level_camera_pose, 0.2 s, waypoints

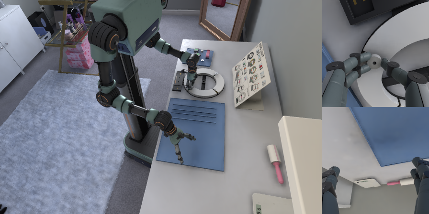R 61 984 509, 49 83 -26, 46 0 89, 126, tips 0 -75 146, 12 74 147, -12 74 147. L 140 1073 1073, -2 100 0, 56 1 83, 15, tips 0 17 145, 12 -15 146, -12 -15 146. Base. Camera 1121, -6 77 64, 100 8 0
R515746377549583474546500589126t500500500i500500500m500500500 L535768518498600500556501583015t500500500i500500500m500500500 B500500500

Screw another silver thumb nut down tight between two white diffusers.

L535768518498600501589501546000t500490496i500508497m500507497
